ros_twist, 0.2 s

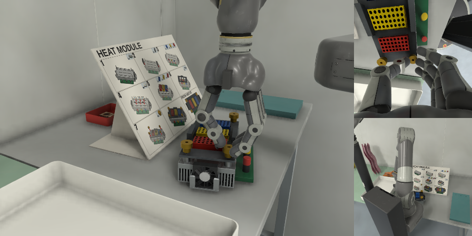R 264 249 108, 0 0 -100, -90 -44 0, 12, tips 0 -19 176, 30 17 178, 0 16 177, -30 17 178. Base. Camera -67 699 361, 69 -64 -35, -68 -73 0

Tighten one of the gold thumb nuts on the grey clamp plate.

twist: {linear: {x: 0.004, y: -0.001, z: 0.001}, angular: {x: -0.01, y: 0.01, z: -0.17}}
gripper: {position: 0.015}
thumb: {thumb_x: 0.000, thumb_y: 0.000, thumb_z: 0.000}
index: {index_x: 0.000, index_y: 0.000, index_z: 0.000}
middle: {middle_x: 0.000, middle_y: 0.000, middle_z: 0.000}
ring: {ring_x: 0.000, ring_y: 0.000, ring_z: 0.000}
cmd_vel: {linear: {x: 0.000, y: 0.000}, angular: {z: 0.00}}
